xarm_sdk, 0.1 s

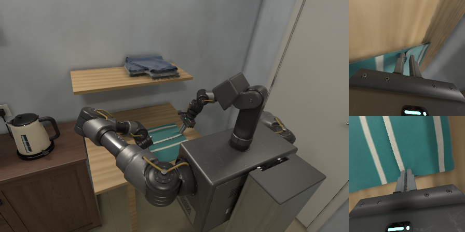R 613 -133 843, 10 37 -92, 99 -1 11, 4. L 591 153 839, 70 -17 -70, 71 0 71, 14. Base. Camera -255 422 1623, 73 -41 -54, -45 -89 7
right.set_servo_cartesian([613.2, -132.7, 843.3, 173.4, -21.9, 92.1])
right.set_gripper_position(32)
left.set_servo_cartesian([591.0, 153.1, 839.2, 134.6, 6.9, 83.0])
left.set_gripper_position(108)
base.move(0.0, 0.0, 0.0)

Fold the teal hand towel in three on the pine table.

right.set_servo_cartesian([612.9, -132.6, 843.3, 173.6, -21.9, 92.1])
right.set_gripper_position(183)
left.set_servo_cartesian([596.2, 152.7, 845.2, 134.7, 6.9, 83.0])
left.set_gripper_position(199)
base.move(-0.1, 0.0, 0.0)
